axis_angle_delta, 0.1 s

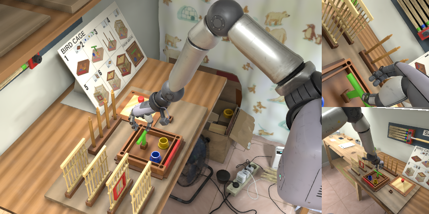R 527 -278 121, 2 -2 -100, 100 -5 2, 25, tips 13 20 105, 20 57 106, 5 58 106, -8 34 55. Base. Camera 278 583 1019, 15 -73 -67, -98 -21 0

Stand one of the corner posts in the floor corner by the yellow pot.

position: 3.8 -2.9 4.3; rotation: 0.10 0.03 -0.99 2.8; gripper: 2.5; thumb: 0.0 0.0 0.0; index: 0.0 0.0 0.0; middle: 0.0 0.0 0.0; ring: 0.0 0.0 0.0
base: 0.0 0.0 0.0
